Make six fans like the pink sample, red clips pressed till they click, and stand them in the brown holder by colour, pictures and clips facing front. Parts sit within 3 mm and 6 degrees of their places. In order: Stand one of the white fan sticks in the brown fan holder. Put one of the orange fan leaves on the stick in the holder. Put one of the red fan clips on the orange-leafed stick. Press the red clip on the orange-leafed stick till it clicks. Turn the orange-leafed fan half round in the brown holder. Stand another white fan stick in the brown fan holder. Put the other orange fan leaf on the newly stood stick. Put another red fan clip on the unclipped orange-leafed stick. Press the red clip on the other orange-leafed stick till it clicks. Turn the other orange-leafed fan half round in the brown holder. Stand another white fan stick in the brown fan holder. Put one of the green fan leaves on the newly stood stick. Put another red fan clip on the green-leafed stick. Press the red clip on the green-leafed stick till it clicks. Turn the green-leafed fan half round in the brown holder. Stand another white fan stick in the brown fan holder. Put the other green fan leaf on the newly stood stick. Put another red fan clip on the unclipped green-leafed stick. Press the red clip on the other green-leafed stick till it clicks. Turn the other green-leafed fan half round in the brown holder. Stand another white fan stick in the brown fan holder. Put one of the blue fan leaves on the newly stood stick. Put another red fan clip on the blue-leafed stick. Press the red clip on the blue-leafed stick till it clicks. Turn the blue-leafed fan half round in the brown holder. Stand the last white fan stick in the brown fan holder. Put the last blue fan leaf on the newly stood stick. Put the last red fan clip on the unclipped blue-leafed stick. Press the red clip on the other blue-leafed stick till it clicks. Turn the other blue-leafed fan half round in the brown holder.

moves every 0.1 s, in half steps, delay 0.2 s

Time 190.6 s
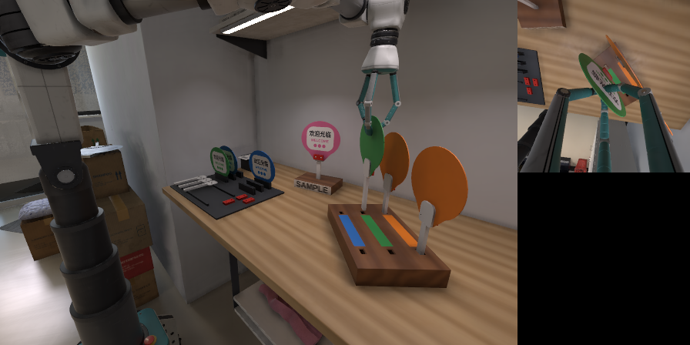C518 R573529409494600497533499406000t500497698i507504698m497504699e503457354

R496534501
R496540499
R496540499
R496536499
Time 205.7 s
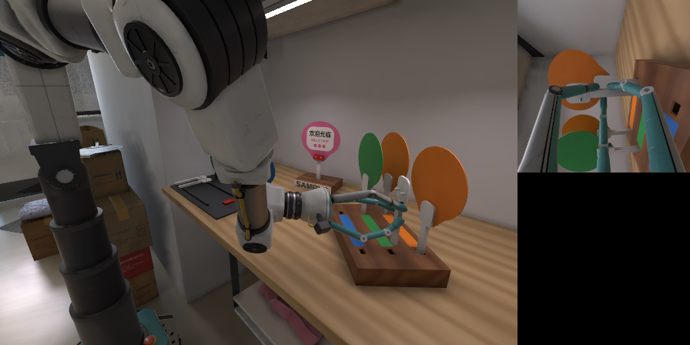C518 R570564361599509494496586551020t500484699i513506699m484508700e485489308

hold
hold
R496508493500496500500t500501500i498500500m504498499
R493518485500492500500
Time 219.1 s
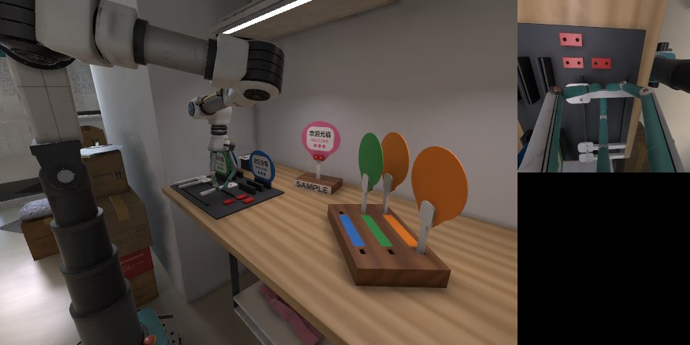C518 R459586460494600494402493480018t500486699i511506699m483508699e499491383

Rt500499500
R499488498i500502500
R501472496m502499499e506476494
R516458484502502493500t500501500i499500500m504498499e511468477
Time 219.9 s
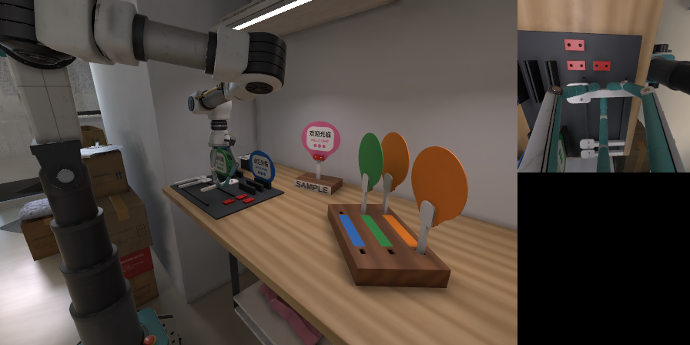C518 R461581458497600495402496480019t500485699i512506699m484509699e500487381

R623486400515518457500t500499500i499502500m505498499
R624490398515518457500i500503500m504498499
R627492399515518455500t500499501m503498499e491494366
R627490399515518455500i500503500
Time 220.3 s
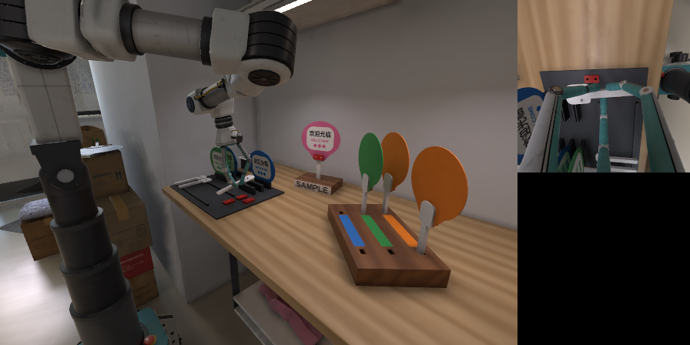C518 R479577446515599502402515489017t500486698i511505698m484509699e503484362

R626490397515518455500t500499500m502498499
R623488396516518454500t500499500i500502501
R622488392516518453500m502499499
R620488391516518453500t500501500i498499500m504498499
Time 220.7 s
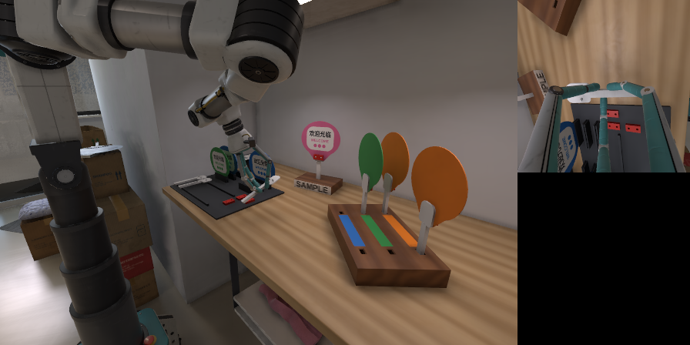C518 R501576430538592507408538501020t500484699i513506698m484509700e501483342

R619486389517520450500t500503499i496498498m506497498
R614484386516520448500i496499499e454496399
R610482381518520448500t500502500i497500500m504498499e453492408
R604478377518520446500t500501500i499501500
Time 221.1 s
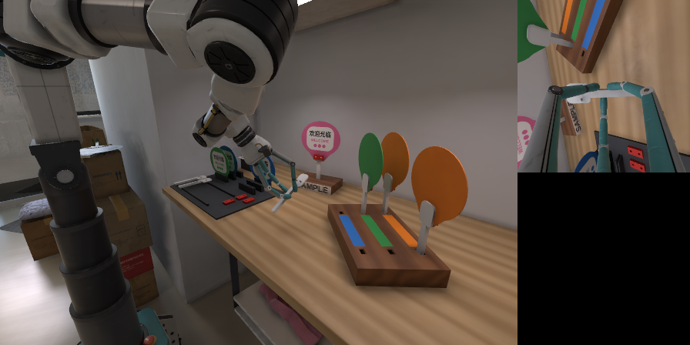C518 R522573413560579510421559514019t500484699i513506699m484509699e494484323

R599476374519522443500
R596474371521522442500t500499500m503498499
R594472372520522441500i499501500
R591470375521522442500m502498499
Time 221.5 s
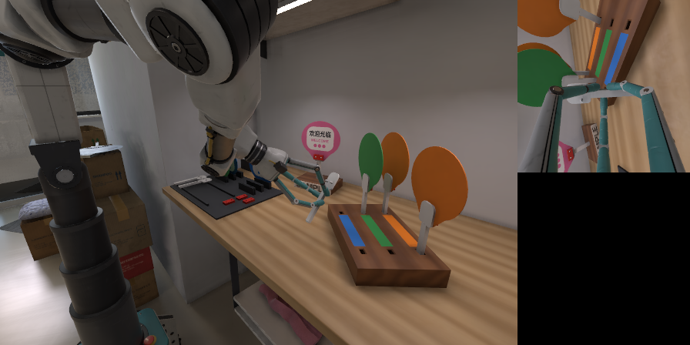C518 R541569394581558508443577529019t500485699i513506699m484510699e487483310

R589472380520520445500i499502500
R582480393517518450500
R572492406513516458500i500501500m502499500e506514511
R554506429510512467500i499500500m503499500
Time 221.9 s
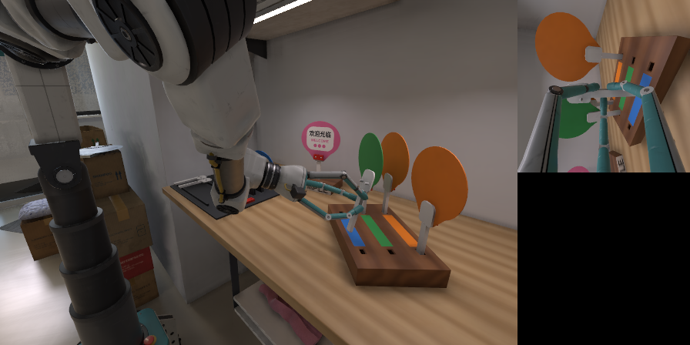C518 R557563374595530502472586543020t500484699i513506699m484509699e483484304

R535516454508508479500t500501500m504498499
R518518477504506488500m503498499
R505512490
hold
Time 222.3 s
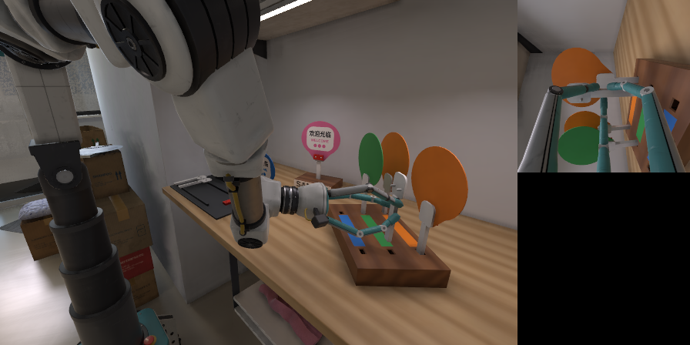C518 R568562360599510496493586550020t500484699i513507699m484510700e484487306

Rt500499500
Ri499501500m502499499
hold
hold
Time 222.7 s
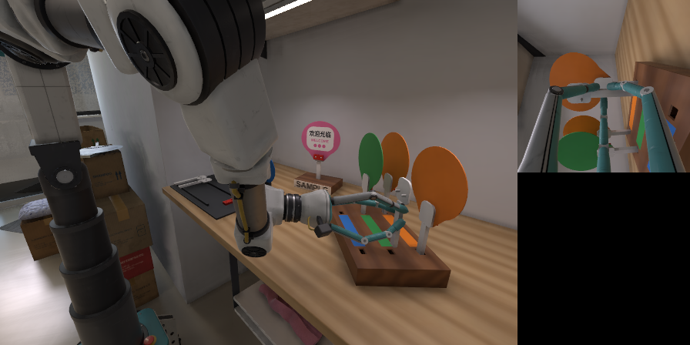C518 R569564359600508495496586551020t500484699i513506699m484510700e485488307

hold
Rt500501500
Ri499500500
hold
hold
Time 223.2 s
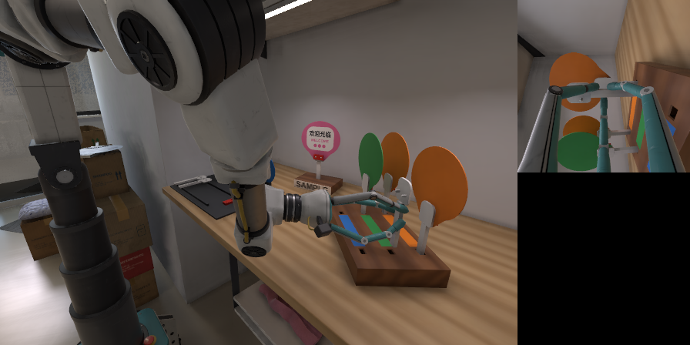C518 R569564359600508495496586551021t500484699i513507699m484510699e485488307

R503508508500502500500
R504518513497506499500
R505524515
R503524514
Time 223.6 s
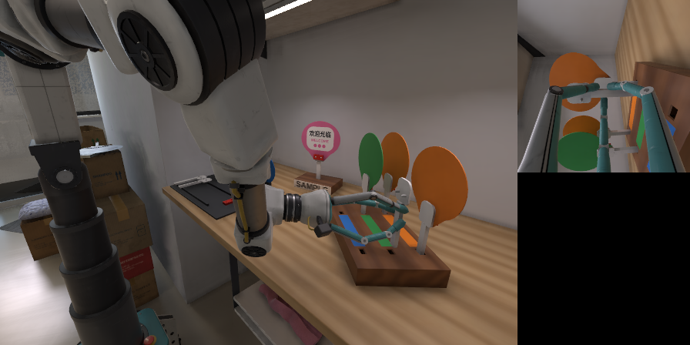C518 R569564359600508495496586551020t500484699i513507699m484510699e485488308

R500520506498504501500
R499518503
hold
Ri500501500
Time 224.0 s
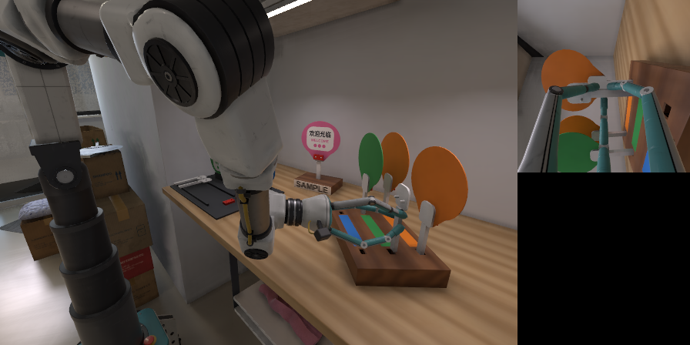C518 R570569361599508492497587550020t500484699i513507699m484510699e487492312

Rm502499500
hold
hold
R494490500
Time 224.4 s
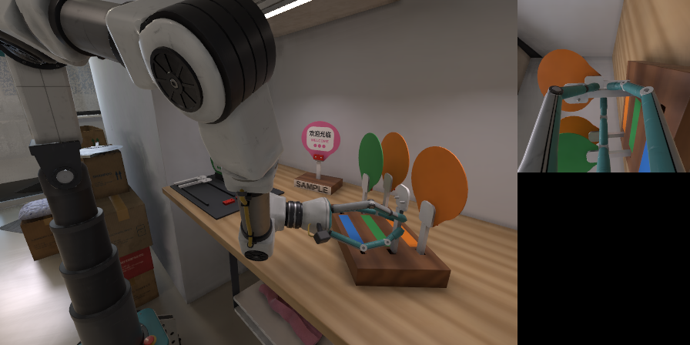C518 R570570361599508491498587550020t500484699i513506699m484509699e487493313

R491484499
R489486497
R489496497
R489508499
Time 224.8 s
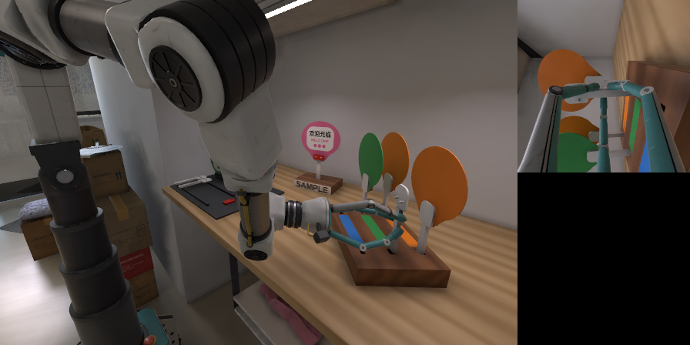C518 R570570361599508491497587550021t500484699i513507699m484509700e487493313

R494514500t500499500
R496512499
hold
Rt500501500
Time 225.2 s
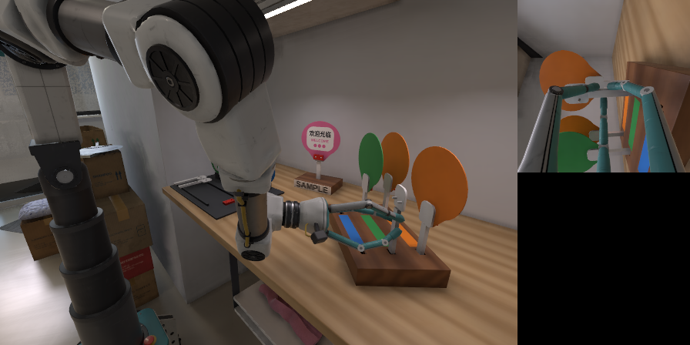C518 R569571360599508491497587550021t500484699i514507699m484509700e487493313

hold
hold
R498510501501500504500
R498522501501500508500
R500528500501500516500
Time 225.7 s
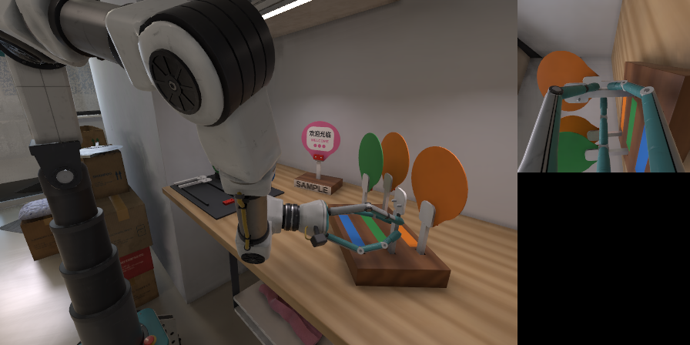C518 R569572360599508491497587550021t500484699i513507699m484509700e487494313

R500524500500500525500
R500516500501500529500
R500510500503500527500
R499504503502498518500
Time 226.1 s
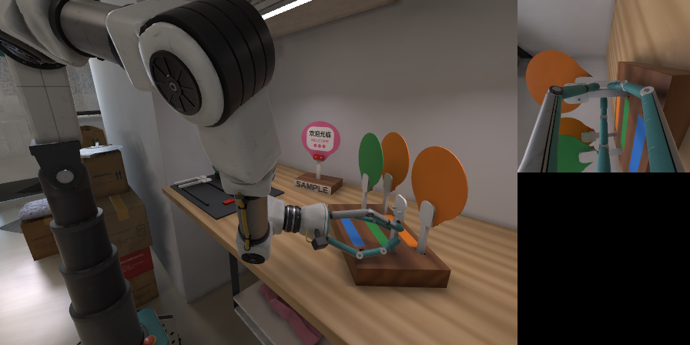C518 R569576360598515491491586550021t500484699i513507699m484509700e487493313

hold
Rt500499500i500501500m502499499
R498498501t500498500i502502500m501500499
Rt500494500i506504500m497502500
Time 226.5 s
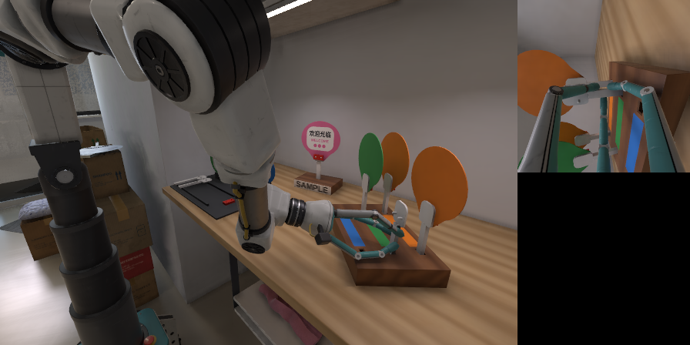C518 R569579360596527492481584551021t500484699i513507699m484509700e486490310

Rt500494500i506504500
Rt500496500
Ri501501500
hold
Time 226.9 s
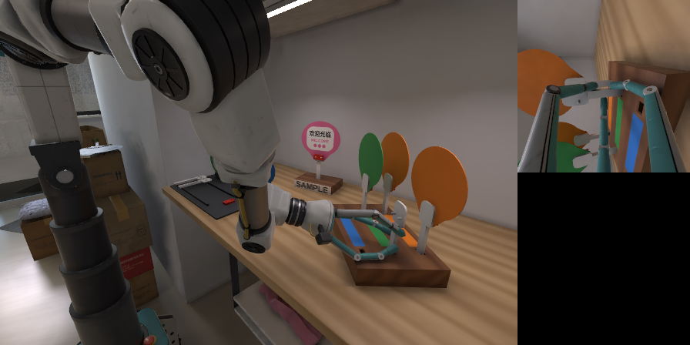C518 R569579360596527492480584551030t500479699i518510700m482511700e486490310

hold
hold
R477490501t500498500i502502500m498501500
R455482504t500503500i498499500m503498500
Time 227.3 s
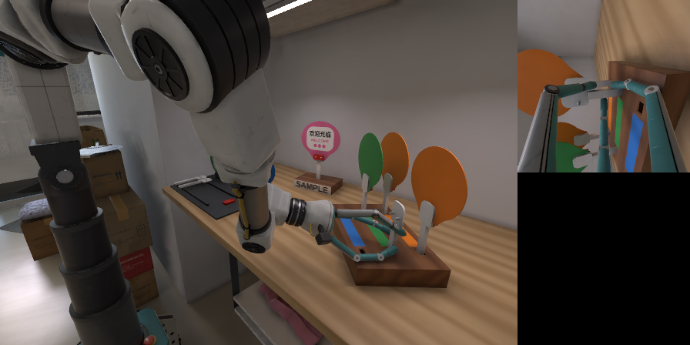C518 R569579360596527492480584551032t500477699i519511699m481511700e486490310

R424472513501502502500t500505500i496498500m505497500
R403464526502504506500t500505500
R392460557506508513500t500501500i499499500m502499500
R391460589511512522500t500505499i494496498m507496498
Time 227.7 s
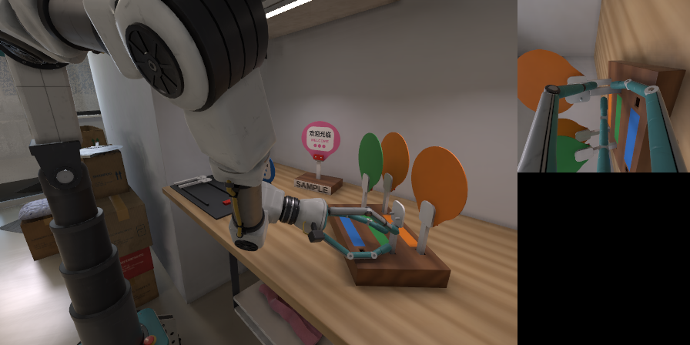C518 R564577361596528492480584551028t500480699i518511699m483510700e485489308

R394462619516516528500t500502500i498499500m501499500e529510549
R401464638519520532500t500503499i496498499m504497498
R406466647520522535500t500499501i501501501m497502501
R408468649519522538500
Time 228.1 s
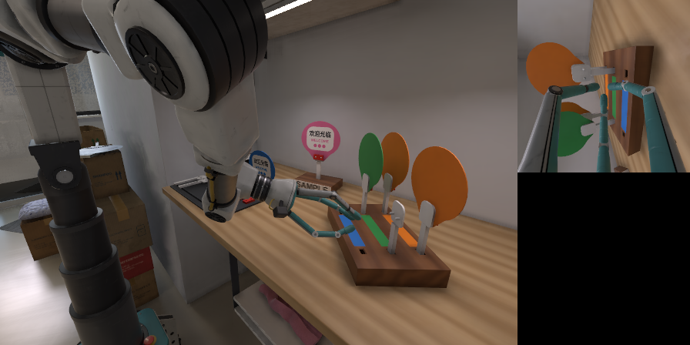C518 R548572372592537489475579556016t500485699i513507698m489507699e486490310

R410468648519520538500m497502501
R409468646519520538500e539520616
R407466645518520536500i501500500e533520624
R407466645518520534500e528516628
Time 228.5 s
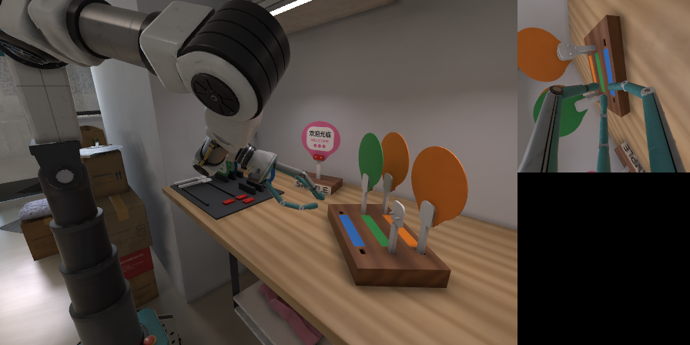C518 R533569395581556484468566568020t500483700i513508699m486508700e493494325

R404466644518520534500e521514628
R404466642517518532500e521488634
R404466642517518532500e523452640
R404464642516516530500e521418645
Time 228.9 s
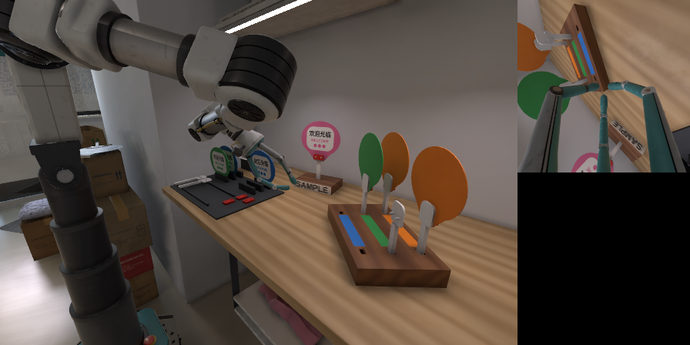C518 R518565417567572482465553577020t500483700i514508699m486508699e498498346

R403464640516516528500e514390645
R403464638516516528500e502382640
R404464635516516528500e490408628
R404464635514516529500e480446612
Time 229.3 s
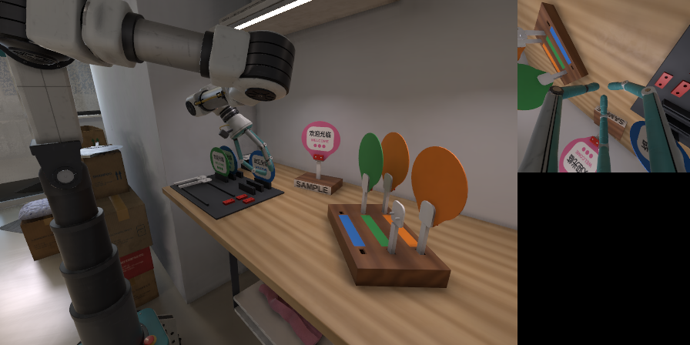C518 R503561440553583484464539585020t500483700i514508699m486508699e501488370

R404466635515516531500e473478602
R403468638516514530500e466496600
R403468638516516528500e461504597
R403468638516514528500e456504597
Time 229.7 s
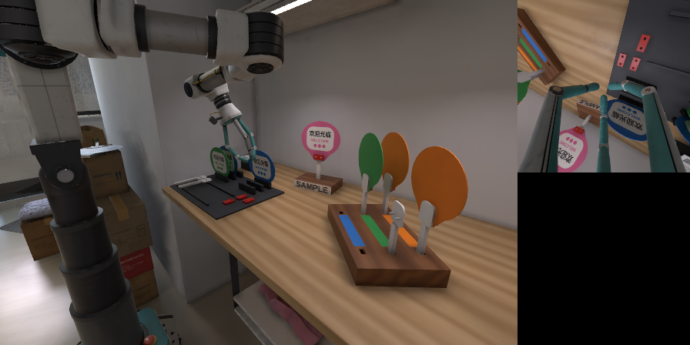C518 R487557462539591486467528590020t500483700i514508699m486508699e499477391

R402466636516516528500e452502596
R402466636516514528500
R404468635517514526500
R408472630517514526500
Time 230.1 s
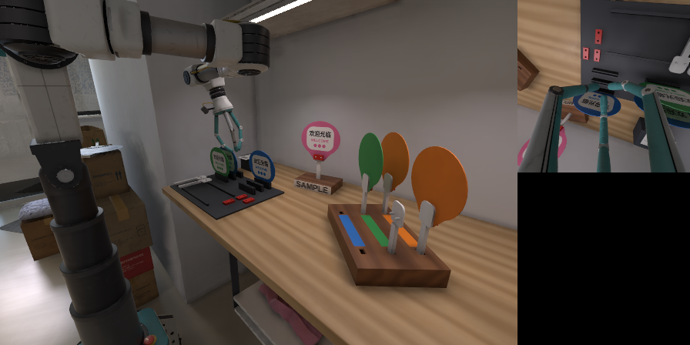C518 R471552484523597491472515595020t500483700i514508699m486508699e492477407

R416480616514514523500
R429490597513512519500
R447504570509508514500
R466514545507504508500
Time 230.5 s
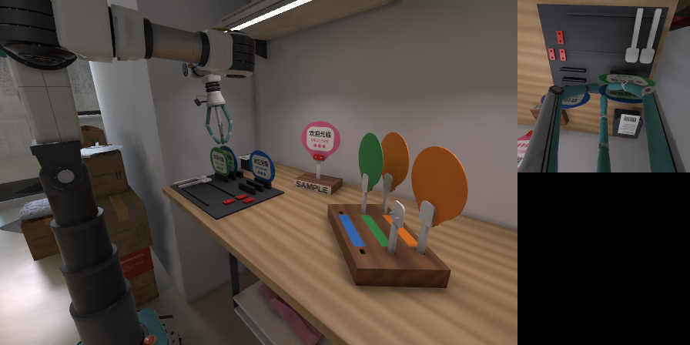C518 R456548505509600498478504598020t500483700i514508699m486508699e483478421

R482514523504502505500
hold
hold
hold
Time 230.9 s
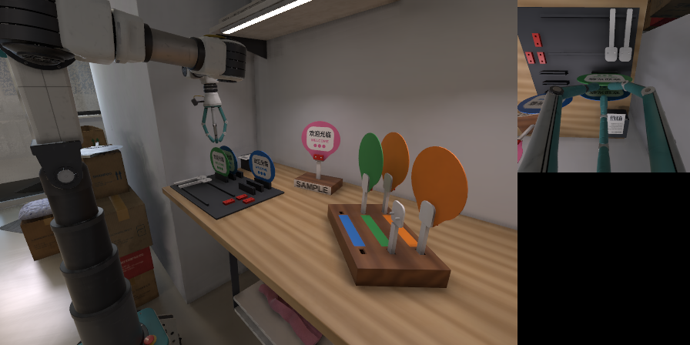C518 R449550514502600501482499598020t500483700i514508699m486508699e477480427

hold
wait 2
R494510496501500497500
R494522494503500497500
R494532494
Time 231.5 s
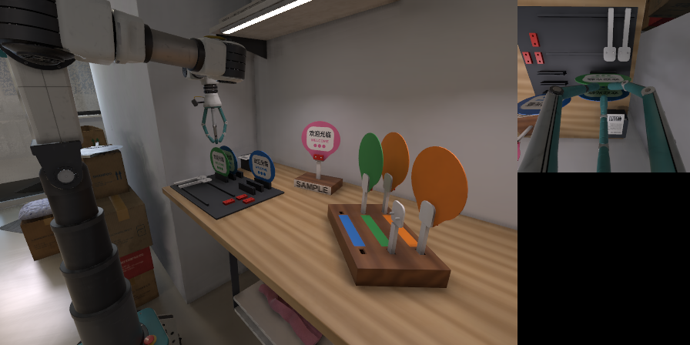C518 R449550515502600502482499598020t500483700i514508699m486508699e477481427

R496534495503500497500
R497534499e501512496
R497532499
R498530501
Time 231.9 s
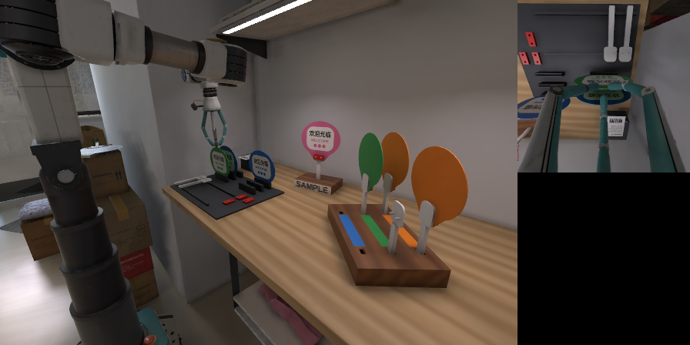C518 R449554514503600503482498598020t500483700i514508699m486508699e478483425

R498528501
hold
R496510501
hold
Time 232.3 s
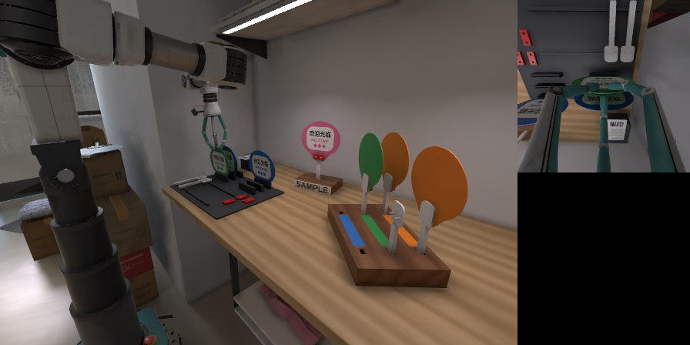C518 R449559514504600503482497598020t500483700i514508699m486508699e478485425

hold
hold
Rt500506500i496498500m504497500
hold
Rt500506500i496498500m504497500
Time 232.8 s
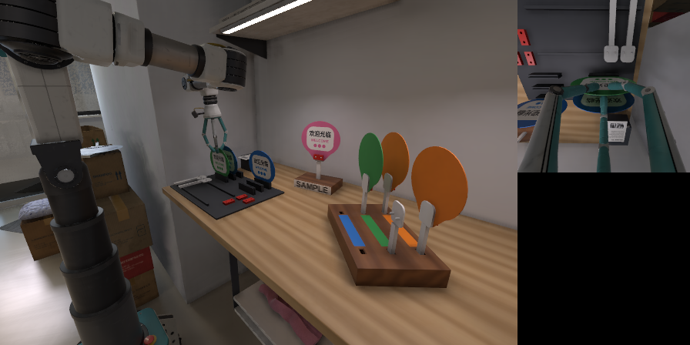C518 R449561514504600503482497598020t500483700i514508699m486508699e478486425

Rt500506500i496498500m504498500
Rt500506500i496498500m504498500
Rt500506500i496498500m504498500
Ri496498500m501500500
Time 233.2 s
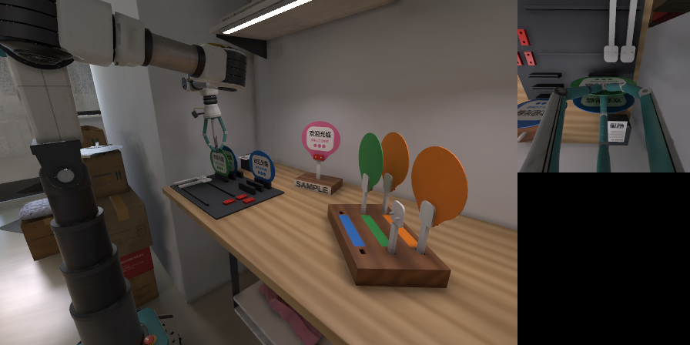C518 R449561514504600503482497598008t500491700i510506699m491505699e478486425

Ri496498500
Rt500503499i496497500
Rt500507497i494496497m507495497
Rt500512495i488493494m514491494
Rt500516493i483490491m519488491
R497486499
R495466497
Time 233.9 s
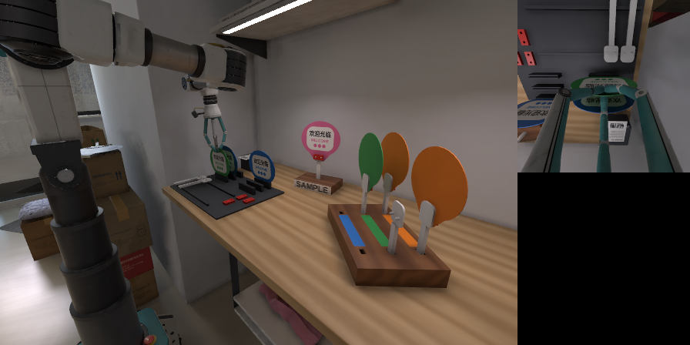C518 R449561514504600503482497598000t500497700i505504699m493505699e478486425

R495448497
R495442497
R496452499
hold
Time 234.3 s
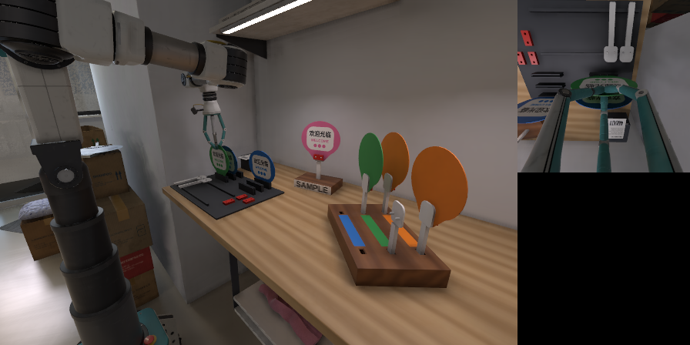C518 R449556514504600504482497598000t500497699i504504699m494505699e478484425

R497486499
hold
R497496499
hold
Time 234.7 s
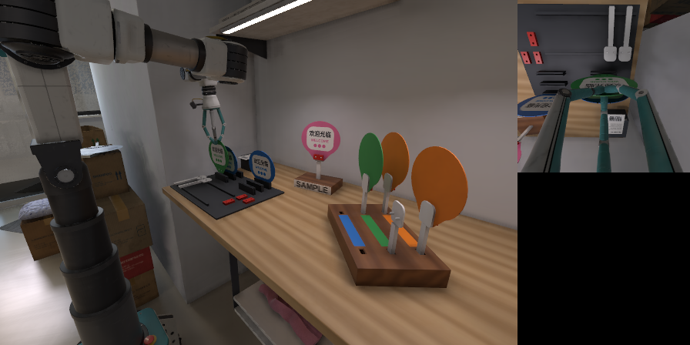C518 R449552514504600504482497598000t500497699i504504699m494505699e478481425

R499496498
R508496485500502500500
R522494465500504500500
R546490434500510500500
R566486406500514500500e567494410
R582482384500518500500
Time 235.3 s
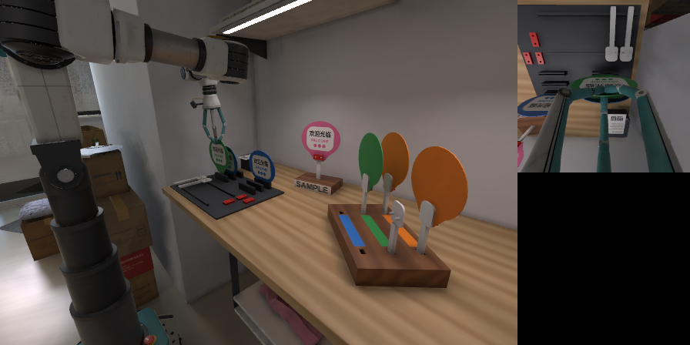C518 R450551512504600503483497598000t500497699i504504699m494505699e480481423

R591480369500520500500
R596480363500520500500
R597480360498520501500
R597482360498520501500e552488352
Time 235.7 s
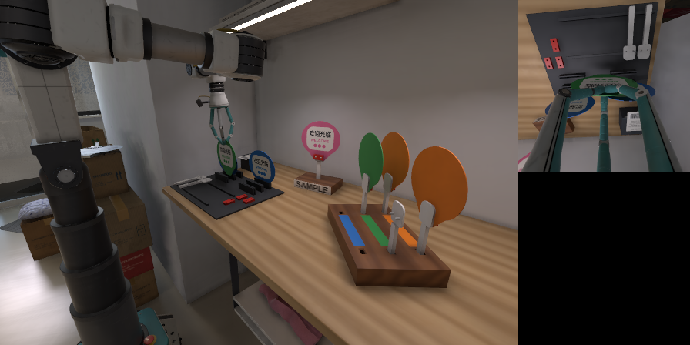C518 R462549496504600504491496600000t500497699i504504699m494505699e491480407

R597482360498522501500
R597482360498522501500
R597480360497522499500
R597480360497520499500
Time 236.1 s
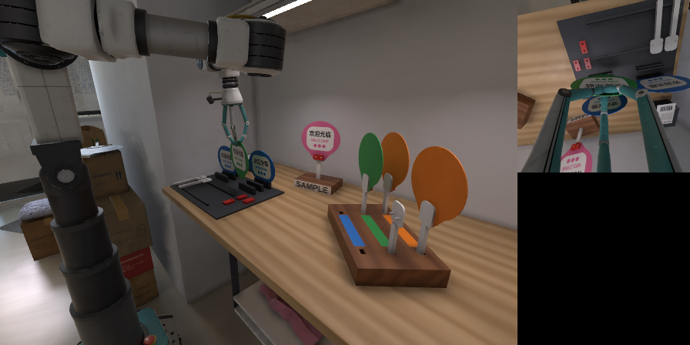C518 R478546474504600504502496600000t500497699i504504699m494505699e501479384

R597480360499520498500
R597480360500520500500e493484344
R599480360500522500500e484482349
R599480360500522500500e475480356
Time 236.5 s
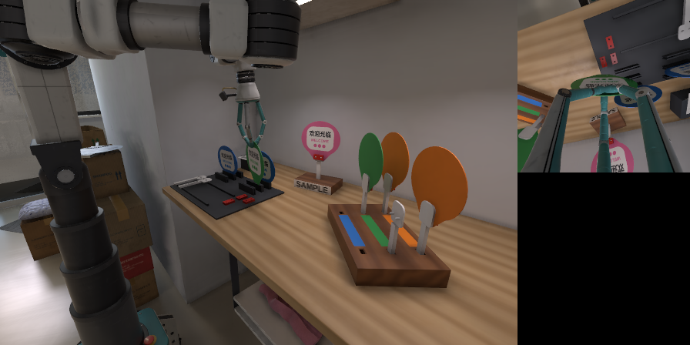C518 R493544452505600503514496599000t500497699i504504699m494505699e503478359

R597480360497522499500e469480363
R597480360497520499500
R597480362497520499500
R599480362500522500500
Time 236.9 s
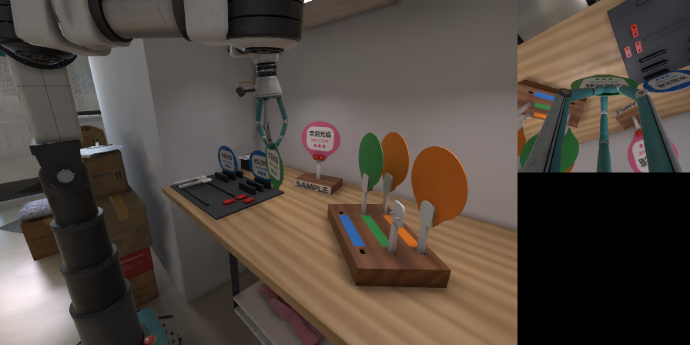C518 R510541430505600503525496597000t500497699i504504699m494505699e500475336

R599480362500522500500
R599480360500522500500
R599480360499520498500
R599480360499520498500
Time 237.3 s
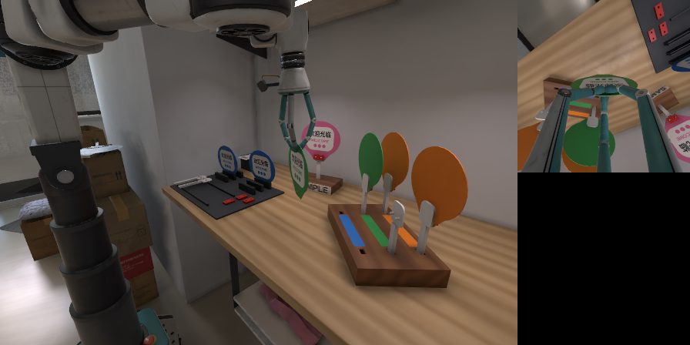C518 R525538408505600502536496593000t500497699i504504699m494505699e494473319

R599480360499520498500
R597480362499522498500
R596482369499520498500
R591484387499518498500
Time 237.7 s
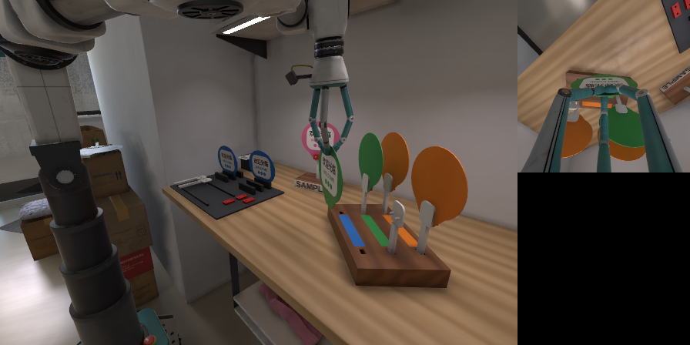C518 R542536386505600502546496589000t500497699i504504699m494505699e487471308

R583486407499514498500e501494497
R568490437e507494508
R551492464499506498500
R530496484
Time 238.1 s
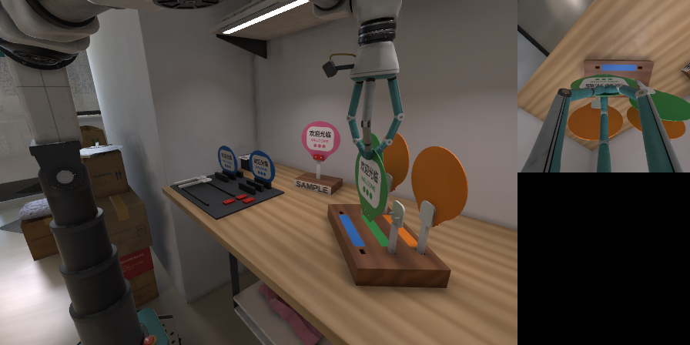C518 R557534367505600502555495583000t500497699i504504699m494505699e485471304

R513496494
hold
hold
hold
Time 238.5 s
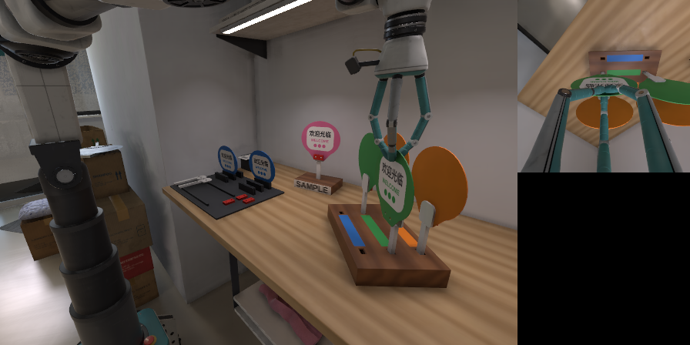C518 R564533362506600502557495582000t500497699i504504699m494505699e486470305

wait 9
R496496501
hold
hold
hold
hold
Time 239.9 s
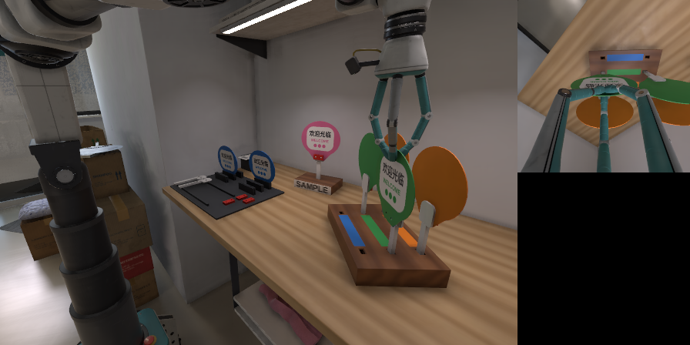C518 R564533362506600501557495582000t500497699i504504699m494505699e486470305

hold
R500496500
R504494499
R509494497
R512496498
R514498497
R513498500
R511498501
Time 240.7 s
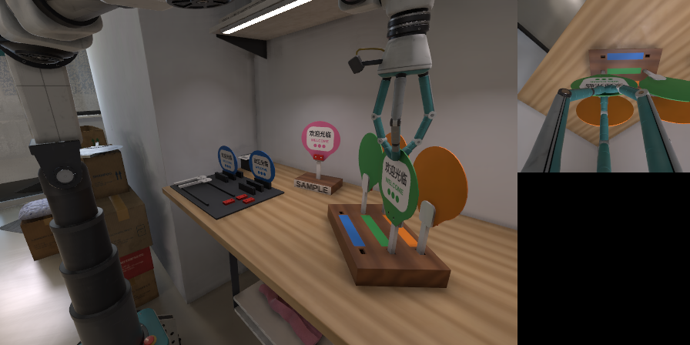C518 R566533362506600501557495582000t500497699i504504699m494505699e486470306

R509498503
R507498502
R506498500
R505496496
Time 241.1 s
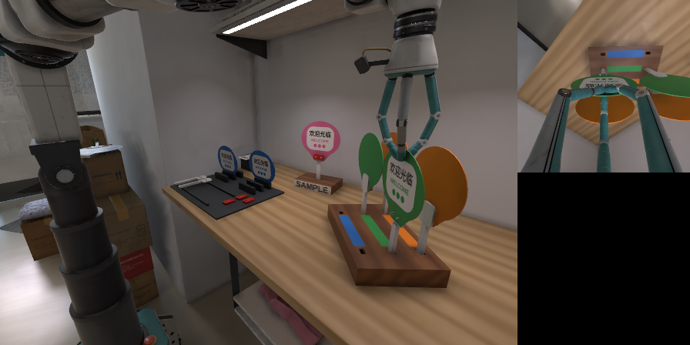C518 R568533362506600501557495582000t500497699i504504699m494505699e488470308

R504496494
R506494498
R505494503
R506494504
